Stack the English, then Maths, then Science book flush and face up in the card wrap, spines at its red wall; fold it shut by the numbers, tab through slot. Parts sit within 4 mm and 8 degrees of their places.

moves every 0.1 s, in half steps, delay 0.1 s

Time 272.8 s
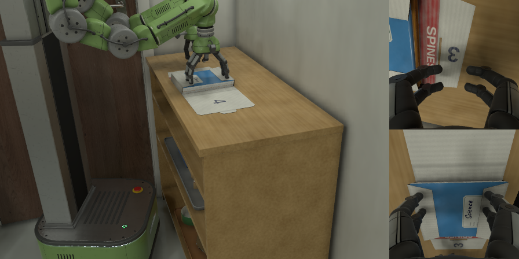C526 R504624618500600500404500471119t518432647i518567647m482568647r482431647e436581589 L495626668504600492459509591040t519528630i518472631m482472631r482528631e420587672

Ri500492502
Rr500502500
Rt500501500i500493502
hold
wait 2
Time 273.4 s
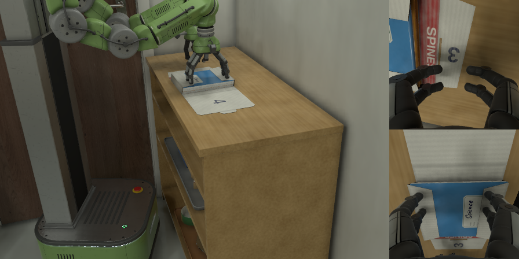C526 R504624618500600500404500471119t518432647i518567647m482568646r482432646e436581589 L495626668504600492459509591040t518528630i518472631m482472631r482528631e420587672

hold
Ri500494502
hold
R494516498
R492516498
R490516498r500502501
Ri500495502
R490516498
Rr500503501
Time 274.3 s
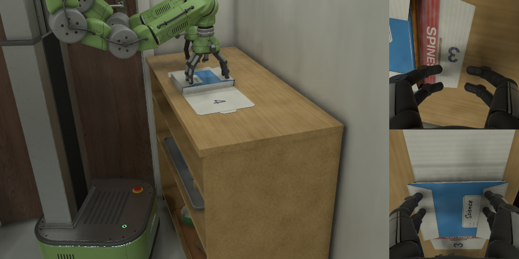C526 R504624618500600500404500471119t518432646i518566647m482568646r482431646e436581589 L495626668504600491459509591040t519528630i518472631m482472631r482528631e420587672

Ri500497501
R492516498
Rr500504501
Ri500498501
hold
Ri500499501
hold
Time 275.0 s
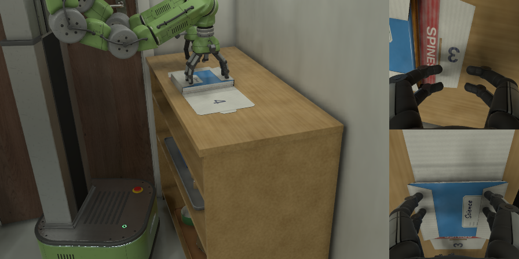C526 R504624618500600500404500471118t518432647i518566647m482568646r482431646e436581589 L495626668504600491459509591040t518528630i518472631m482472631r482528631e419587672

Rr500504501
R490514496i500500501
R488514496
hold
Ri500501500
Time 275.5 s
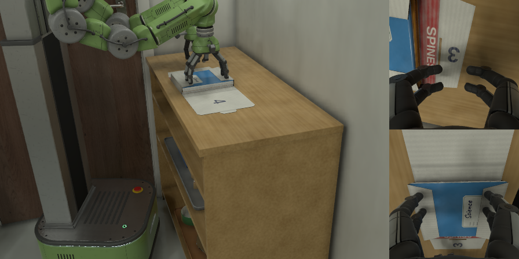C526 R504624618500600500404500471118t518432647i518566647m482568646r482432647e435581589 L495626668504600491459509591040t518528630i518472631m482472631r482528631e419587672

Rt501501501
hold
Ri500501500
hold
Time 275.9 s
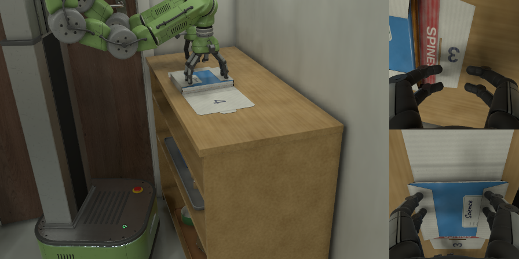C526 R504624618500600500404500471119t519432647i518567647m482568646r482433647e435581589 L495626668504600491459509591040t518528630i518472631m482472631r482528631e419587672

R494516498i500502500r500502501
Rt500501500
R494516498t500500499
Rr500501501
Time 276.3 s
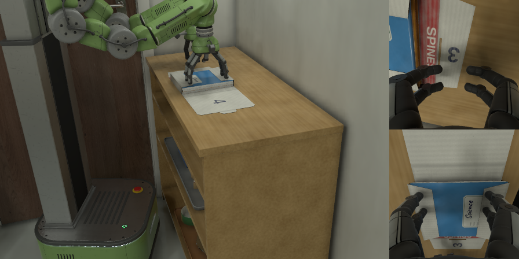C526 R504624618501600500404501471119t519433647i518568647m482568646r482433647e435581589 L495626668504600491459509591040t518528630i518472631m482472631r482528631e419587672

hold
Ri500501500r500501500
hold
L500500498
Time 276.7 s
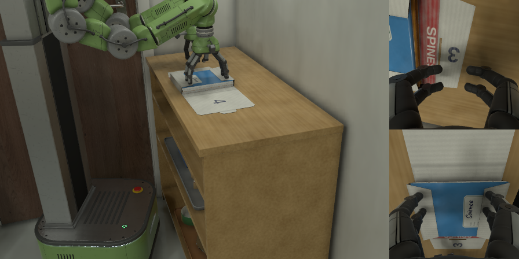C526 R504624618500600501404501471120t519432646i518568647m482568646r482432647e435581589 L495626668504600491459509591040t518528630i518472631m482472631r482528631e419587672

L500508498
L500520498
L500528498502498500500
Rm500499500 L500530498502496500500
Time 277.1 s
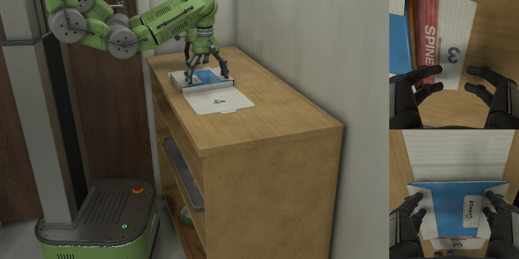C526 R504624618500600500404500471120t519432646i518569647m482569646r482432646e435581589 L495629668504600492459509591040t519528630i518472631m482472631r482528631e419588672

Rt499499500 L500524496500498500500
L500516496500502500500
Rt499499501 L500510494500498500500
Rt500500501i500499500m500499501 L502504494500494500500
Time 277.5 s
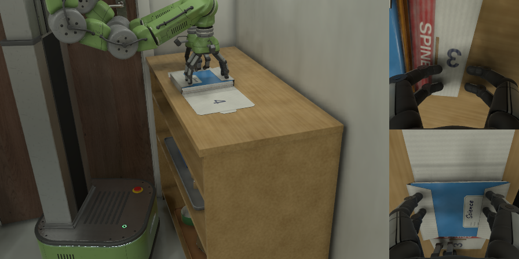C526 R504624618500600500404500471121t518431646i518569646m482568646r482432646e435581589 L496634668503600492458508591040t518528630i518472631m482472631r482528631e419590672

L502500494500492500500
L502500494500492500500
Rr500502501 L502500494496492498500
Rt500502500i500499501 L500498496492492496500t500497500
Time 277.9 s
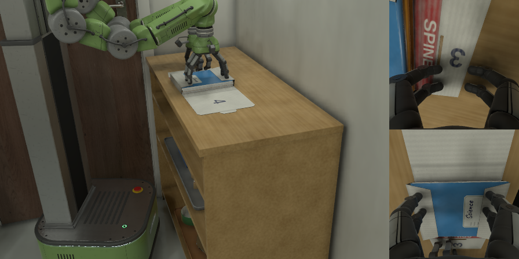C526 R504624618500600501404501471122t518431647i518569646m482568647r482432647e435582589 L497634667504600492453508588043t518531631i518472631m482472631r482528630e420591671

Rr500502501 L500496498486494494500
L500496498482498493500t500495500
L500494498480498499500t500494499
L500492498480498505500t500493499
